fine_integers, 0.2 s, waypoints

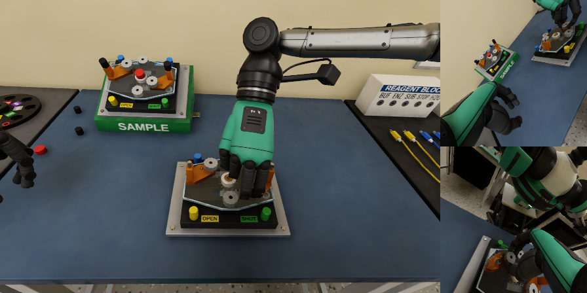R 379 -151 80, -3 1 -100, -91 42 4, 21, tips 14 29 124, 24 65 125, 7 64 125, -10 42 56, -22 42 51. L 428 205 109, 0 0 -100, -77 64 0, 21, tips 15 -28 125, 24 -65 126, 6 -64 126, -10 -40 66, -22 -39 60. Base. Head -16 32. Camera 176 -24 379, 69 -23 -69, -26 -96 6
37913,-15067,7961,16782,-26305,-456,2062,1442,2867,12413,2375,6468,12501,650,6388,12487,-981,4238,5622,-2185,4163,5099,42825,20481,10910,13343,-28412,-52,2118,1462,-2835,12455,2405,-6459,12572,621,-6448,12559,-1011,-3999,6620,-2156,-3882,5964,0,0,0,-2728,5575

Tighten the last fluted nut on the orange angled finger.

37825,-15025,7923,19809,-24064,-416,2237,1441,2765,12409,2381,6622,12500,651,6545,12494,-972,4159,5696,-2186,4062,5212,42792,20448,10845,13221,-28479,-57,2219,1466,-2781,12451,2403,-6463,12570,620,-6451,12556,-1019,-4022,6559,-2132,-3880,5970,3,-21,-9,-2755,5563
